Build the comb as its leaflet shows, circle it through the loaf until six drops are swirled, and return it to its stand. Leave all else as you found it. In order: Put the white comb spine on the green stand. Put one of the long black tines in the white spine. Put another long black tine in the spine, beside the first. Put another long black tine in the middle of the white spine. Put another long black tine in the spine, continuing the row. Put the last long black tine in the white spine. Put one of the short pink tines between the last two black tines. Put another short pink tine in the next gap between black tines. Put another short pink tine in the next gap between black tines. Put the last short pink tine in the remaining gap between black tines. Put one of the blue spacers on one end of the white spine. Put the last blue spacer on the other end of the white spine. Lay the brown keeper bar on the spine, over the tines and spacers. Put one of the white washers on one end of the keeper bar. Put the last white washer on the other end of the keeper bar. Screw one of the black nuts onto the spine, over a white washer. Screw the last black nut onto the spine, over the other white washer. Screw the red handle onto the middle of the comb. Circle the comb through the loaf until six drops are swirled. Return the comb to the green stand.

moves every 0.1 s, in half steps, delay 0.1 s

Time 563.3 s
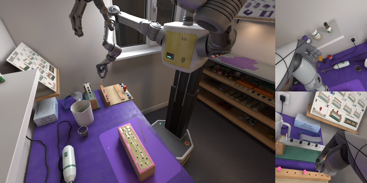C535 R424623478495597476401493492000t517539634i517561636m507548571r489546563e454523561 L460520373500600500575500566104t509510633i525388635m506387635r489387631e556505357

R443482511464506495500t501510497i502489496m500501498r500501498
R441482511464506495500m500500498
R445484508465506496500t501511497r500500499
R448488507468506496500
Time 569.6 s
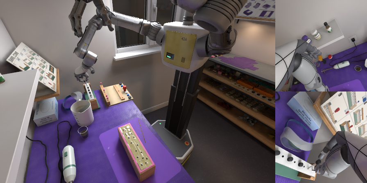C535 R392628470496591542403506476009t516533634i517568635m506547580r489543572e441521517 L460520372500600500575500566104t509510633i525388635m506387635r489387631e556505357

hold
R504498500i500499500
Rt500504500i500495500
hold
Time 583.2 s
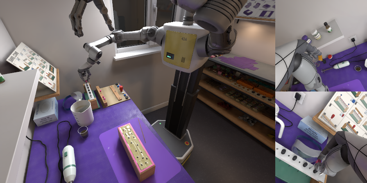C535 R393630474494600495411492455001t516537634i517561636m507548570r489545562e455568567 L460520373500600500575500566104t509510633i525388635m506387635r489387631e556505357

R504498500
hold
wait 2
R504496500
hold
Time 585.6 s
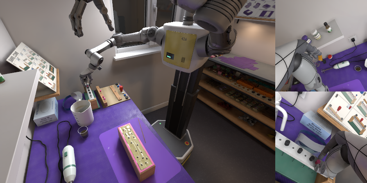C535 R394641474494600496411492455007t516534634i516567636m507548574r489544567e455572566 L460520373500600500575500566104t509510633i525388635m506387635r489387631e556505357

R549472495501500498500m500500502
R580504492502500497500m500500502
R593532490505498496500m500500502
R588544490505498496500
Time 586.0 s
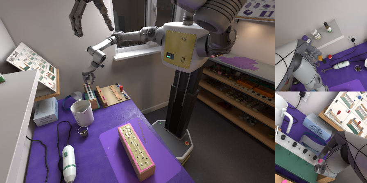C535 R405638473495600496411494455009t516533634i517568635m507548577r489543571e456571569 L460520373500600500575500566104t509510633i525388635m506387635r489387631e556505357

R573542493m499499501
R553532495502500497500m499499501e506532497
R530516496m500499501e503524495
R512504500m500499501
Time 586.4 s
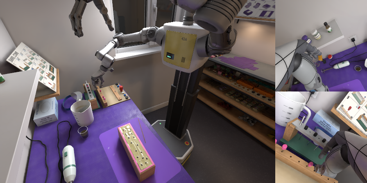C535 R419647471498600498411497454009t516533634i517569635m506547579r489543571e458577569 L460520373500600500575500566104t509510633i525388635m506387635r489387631e556505357

hold
hold
R504506493
R504516489
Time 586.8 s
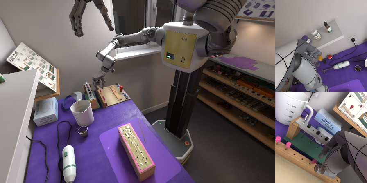C535 R420647471498600499411497454009t516533634i517569635m507547580r489543571e458577568 L460520373500600500575500566104t509510633i525388635m506387635r489387631e556505357

R505520491
R504516497
R503510499
hold
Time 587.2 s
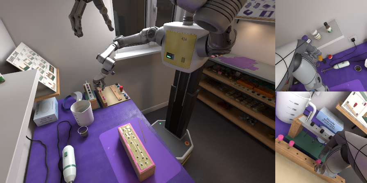C535 R420651470498600499411497454009t516533634i517569635m507547580r489543571e458581567 L460520373500600500575500566104t509510633i525388635m506387635r489387631e556505357

hold
R504496500t500502500i500499500
Rt501505500i500496500
hold
Rt501505500i500496500
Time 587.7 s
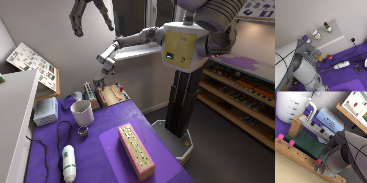C535 R420651470498600499411497454004t516536634i517566635m507547580r489543571e458581567 L460520373500600500575500566104t509510633i525388635m506387635r489387631e556505357

Rt501504500i501496500
Rt501504500i501495500
Rt500503499i500497499
Rt501507497i501493497m500500497r500501497
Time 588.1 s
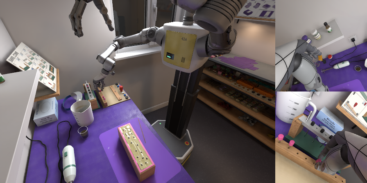C535 R420651470498600499411497454000t517539635i517564636m507547580r489543571e458581567 L460520373500600500575500566104t509510633i525388635m506387635r489387631e556505357

R503494499t501506497r500500497
R503474499t501508498i501492498m500500496r500500497
R503452499t501508498i501493498m500500497r500500497
R504436500t501508498m500500497r500500497
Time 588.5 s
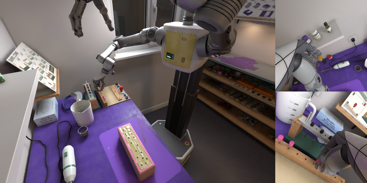C535 R420648470498600498411497454000t517539634i517563635m507547576r489544567e457577567 L460520373500600500575500566104t509510633i525388635m506387635r489387631e556505357

R502426501t501508498m500500497r500500497
R496414500
R485406494t501507498m500500497r500501498
R459422488
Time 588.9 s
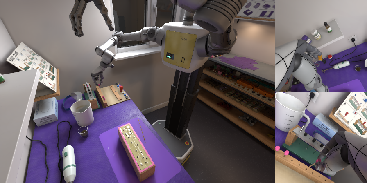C535 R419631470497600498411497454000t517540634i517563635m507547573r489544564e455567568 L460520373500600500575500566104t509510633i525388635m506387635r489387631e556505357

R435444482m500501497r500501498
R435470482500502500500e482516467
R450490488
R475498495
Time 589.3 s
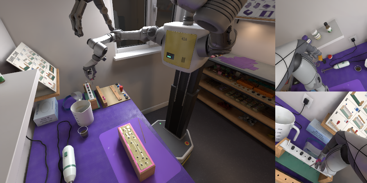C535 R406621466498600499411498455000t517540634i517563635m507548570r489545562e452567563 L460520373500600500575500566104t509510633i525388635m506387635r489387631e556505357

R497496498
R504496500
hold
R500500500
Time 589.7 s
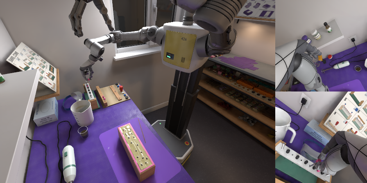C535 R404621466498600499411497455000t517540634i517563635m507548570r489545562e452567563 L461520373500600500575500566104t509510633i525388635m506387635r489387631e556505357

R489510496503500499500
R476520493507500499500
R478520494507500499500
R487516495
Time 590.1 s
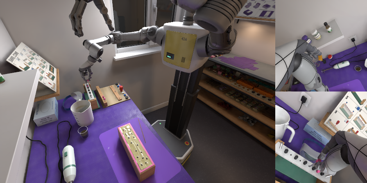C535 R400625465498600502411499455000t517540634i517563635m507548570r489545562e450570559 L460520373500600500575500566104t509510633i525388635m506387635r489387631e556505357

R497514498
R503512499500500500500
R503512502
R502512501
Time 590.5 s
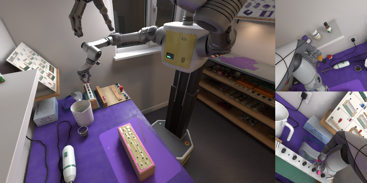C535 R398628465499600503411500455000t517540634i517563635m507548570r489545562e450572558 L460520373500600500575500566104t509510633i525388635m506387635r489387631e556505357

R503508499
hold
hold
hold
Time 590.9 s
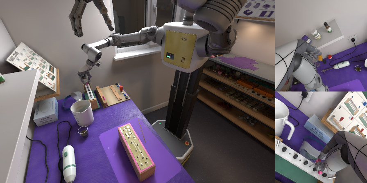C535 R398630465499600503411500455000t517540634i517563635m507548570r489545562e450572558 L460520373500600500575500566104t509510633i525388635m506387635r489387631e556505357

R503520502
R503544502
R503552499
R501544498t501506499i501495499r500501500
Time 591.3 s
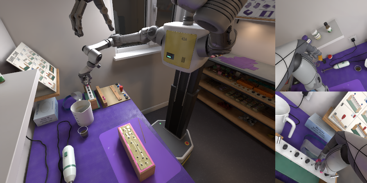C535 R398636465499600503411500455000t517540634i517563635m507548570r489545562e451576557 L461520373500600500575500566104t509510633i525388635m506387635r489387631e556505357

R504526500t500502500i500498500r500501500
R504508500t500499500i500500499r500499500
Ri500500499r500499500
Ri500501500
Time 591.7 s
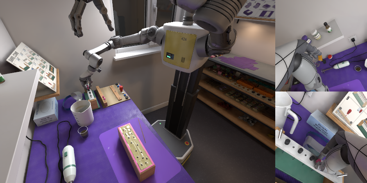C535 R398642465499600503411500455002t516538635i517564635m507548570r489545562e451578557 L460520373500600500575500566104t509510633i525388635m506387635r489387631e556505357

Rt500499499
Rt500498500i500502500
hold
R504492500t500498500m500499503r500499503
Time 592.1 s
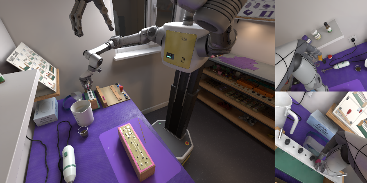C535 R398642465499600503411500455004t516537634i517565635m507548570r489545562e451578557 L460520373500600500575500566104t509510633i525388635m506387635r489387631e556505357

R505472498t499496500i499503500m500499505r500499506
R514456496i499502500m500500505r500499506
R541466484m500501504r500500505
R571490471499500502500m500501504r500500504e499514490
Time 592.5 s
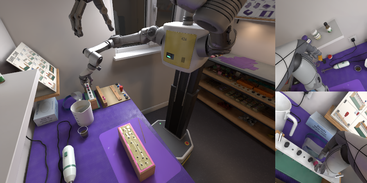C535 R400636464499600503411500455009t516533634i517569635m507547575r490544568e450575557 L460520373500600500575500566104t509510633i525388635m506387635r489387631e556505357

R586514466497498501500m500500502e504536489
R586530466497498501500m500500502
R585538468497500501500m500500502
R580538467497500501500
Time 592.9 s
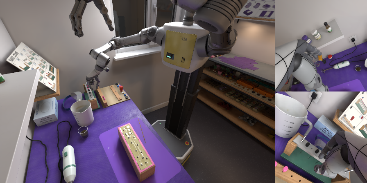C535 R417640457497600500411498454009t516532634i517569635m507548578r489544571e452583555 L460520373500600500575500566104t509510633i525388635m506387635r489387631e556505357

R565532475498498499500m500500502
R549522482498498499500m500499501
R528512491
R511502497
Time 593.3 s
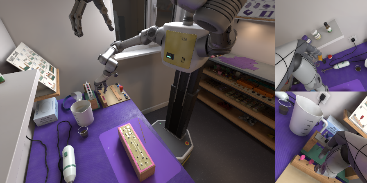C535 R430647452498600499411497454009t516532634i517568635m507547580r489544571e453589552 L460520373500600500575500566104t509510633i525388635m506387635r489387631e556505357

hold
hold
R499506493
R497514485
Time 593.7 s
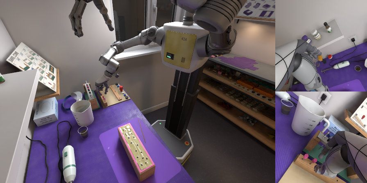C535 R430647451498600499411497454009t516532634i517568635m507547580r489544571e453589551 L460520373500600500575500566104t509510633i525388635m506387635r489387631e556505357

R500520488
R502520497
hold
R504500500
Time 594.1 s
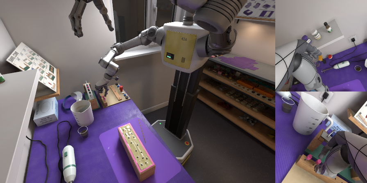C535 R429652450498600499411498454009t516532634i517568635m507547580r489544571e453592550 L460520373500600500575500566104t509510633i525388635m506387635r489387631e556505357

hold
R503498499t500502500i500499500
Rt501505500i500496500
Rt501505500i500496500
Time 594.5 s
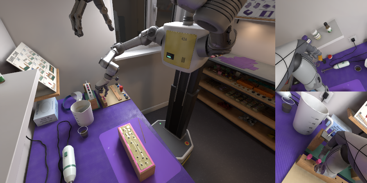C535 R429652450498600499411498454006t516535634i517567635m507547580r489544571e453592550 L460520373500600500575500566104t509510633i525388635m506387635r489387631e556505357

Rt501505500i501495500
Rt501504500i501495500
Rt501504500i501495500
Rt500503499i500497499
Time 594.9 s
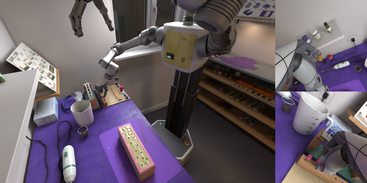C535 R429651450498600499411497454001t516538635i517563636m507547580r489544571e453592550 L460520373500600500575500566104t509510633i525388635m506387635r489387631e556505357

Rt501507497i501494497m500500497r500500497
R503494499t501507497
R503476499t501509498i501492498m500500496r500500497
R503456499t501508498m500500497r500500497
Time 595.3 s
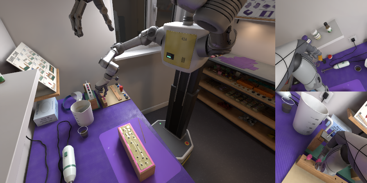C535 R429650449498600499411497454000t517539634i517563635m507547577r490544568e453591550 L460520373500600500575500566104t509510633i525388635m506387635r489387631e556505357

R504444500t501508498m500500497r500500497
R504434500t501508498m500500497r500500497e489476496
R499422502t501508498m500500497r500501497e488470498
R492414502
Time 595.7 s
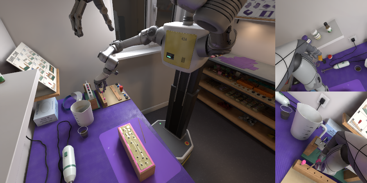C535 R429636450498600499411497454000t517539634i517562636m507547573r489544564e450584550 L460520373500600500575500566104t509510633i525388635m506387635r489387631e556505357

R472418509t501508498m500501497r500501498
R451434518
R433458524500502500500
R425480527500504500500
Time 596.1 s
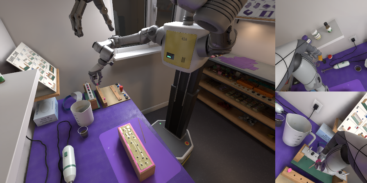C535 R419622453498600499411497454000t517539635i517562636m507548570r489545562e448574553 L460520373500600500575500566104t509510633i525388635m506387635r489387631e556505357

R436492524
R456496517
R479498509
R496498503
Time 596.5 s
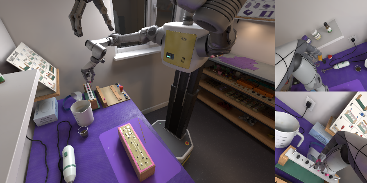C535 R408621457498600499411498455000t517539635i517562636m507548570r489545562e449572555 L460520373500600500575500566104t509510633i525388635m506387635r489387631e556505357

hold
hold
R489508499501500503500e499516490
R475520495502500505500e499526486
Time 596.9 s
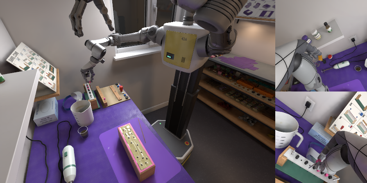C535 R407622457497600499411497455000t517539635i517562636m507548570r489545562e449573555 L461520373500600500575500566104t509510633i525388635m506387635r489387631e556505357

R477524496501500507500
R486520497
R496514500
R503512499
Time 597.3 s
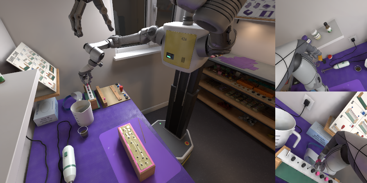C535 R403627456494600500411495455000t517539635i517562636m507548570r489545562e449576554 L460520373500600500575500566104t509510633i525388635m506387635r489387631e556505357

R504512500
R503510499
R503506499
hold
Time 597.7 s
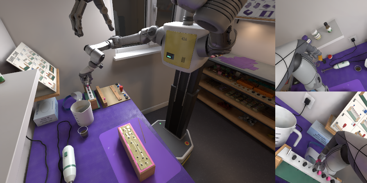C535 R403630456494600499411494455000t517539635i517562636m507548570r489545562e449577553 L460520373500600500575500566104t509510633i525388635m506387635r489387631e556505357

hold
hold
R503520499
R503544499
R504554500
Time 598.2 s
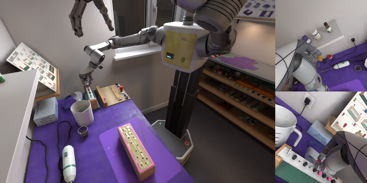C535 R403633456494600499411495455000t517539635i517562636m507548570r489545562e450580553 L461520373500600500575500566104t509510633i525388635m506387635r489387631e556505357

R502546501t500506498i501494498r500501500
R503526499t500502499i500498499r500501500
Rt500499500i500501500r500499500
Rr500499500
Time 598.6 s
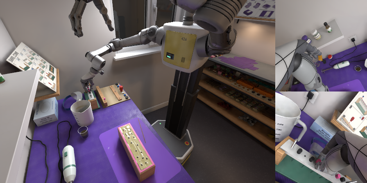C535 R402642456494600499411494455001t516538635i517563636m507548570r489546562e451583553 L460520373500600500575500566104t509510633i525388635m506387635r489387631e556505357

Ri500501500
Rt500499500i500501500
Rt499497500i499503500
Ri499503500
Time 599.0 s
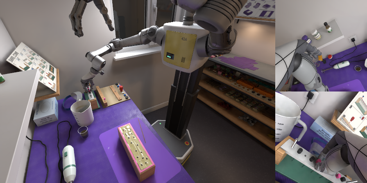C535 R403642456494600499411494455003t516537635i517564636m507548570r489545562e451583553 L460520373500600500575500566104t509510633i525388635m506387635r489387631e556505357

Rm500500502r500500503
Ri500501500m500498504r500499506
R504494500m500500503r500499506
R510478499t500498500i500502500m500500502r500499505
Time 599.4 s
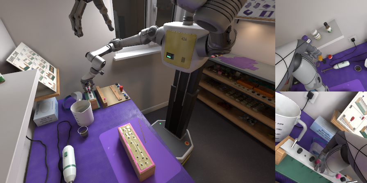C535 R403641456494600499411494455006t516535635i517567636m507547573r490544567e451583553 L460520373500600500575500566104t509510633i525388635m506387635r489387631e556505357

R519464495m500500502r500500503
R546476484r500500502
R569498475499500497500m499500502e500522484
R581516470500498496500m499500502e503536479
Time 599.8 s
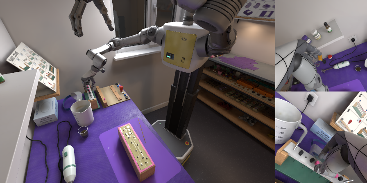C535 R409637454494600499411494455009t516533635i517569636m507547575r490544571e450583552 L460520373500600500575500566104t509510633i525388635m506387635r489387631e556505357

R581526470m500500502
R580530472m500500502
R575530473499500497500m500500502
R560524479500498496500m500500502
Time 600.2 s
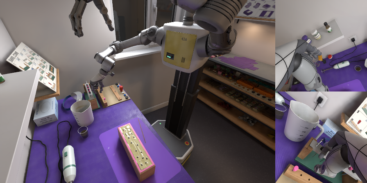C535 R426643447496600499411496455009t516533635i517569636m507547577r490543571e451591547 L460520373500600500575500566104t509510633i525388635m506387635r489387631e556505357

R545518486m500500502
R525508493m500500502
R511502497
hold
